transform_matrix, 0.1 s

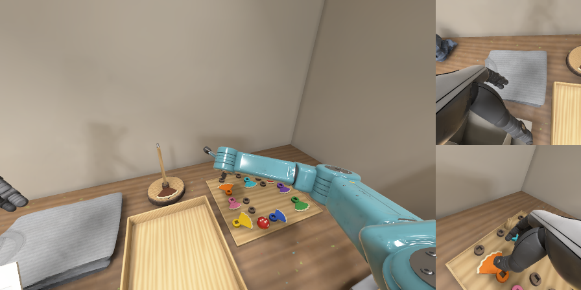R 596 -414 94, 44 0 -90, 5 -100 3, 24, tips 15 20 124, 15 74 125, 6 44 74. L 586 131 284, -31 -40 -86, -79 -40 47, 96, tips 15 12 123, 21 -106 124, 4 -106 125. Base. Head -36 28. Camera 176 -53 530, 72 -51 -47, -58 -81 0
right matrix: 0.898 0.052 0.438 0.596 0.058 -0.998 -0.001 -0.414 0.437 0.027 -0.899 0.094; gripper: 0.024; thumb: 0.015 0.020 0.124; index: 0.015 0.074 0.125; middle: 0.006 0.044 0.074
left matrix: 0.531 -0.789 -0.309 0.586 -0.826 -0.399 -0.398 0.131 0.191 0.466 -0.864 0.284; gripper: 0.096; thumb: 0.015 0.012 0.123; index: 0.021 -0.106 0.124; middle: 0.004 -0.106 0.125
base: 0.000 0.000 0.000
head: -0.621 0.492

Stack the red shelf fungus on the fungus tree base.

right matrix: 0.912 -0.055 0.406 0.572 -0.041 -0.998 -0.045 -0.478 0.408 0.024 -0.913 0.094; thumb: 0.016 0.020 0.124; index: 0.015 0.073 0.125
left matrix: 0.530 -0.790 -0.309 0.586 -0.826 -0.400 -0.397 0.131 0.190 0.466 -0.864 0.284
